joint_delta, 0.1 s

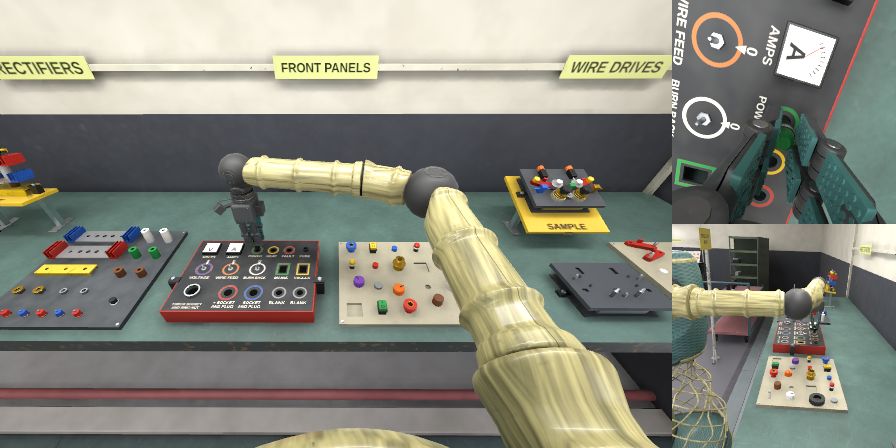R joints 91 16 89 84 -89 -90 -9, 783 104 902, 0 0 -100, 98 -21 0, 16. Torso joints 574. Base. Head -12 38. Camera 123 -18 1438, 77 -16 -61, -21 -98 0

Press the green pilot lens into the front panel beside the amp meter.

R500500499500500501500485 B500500500 E500500
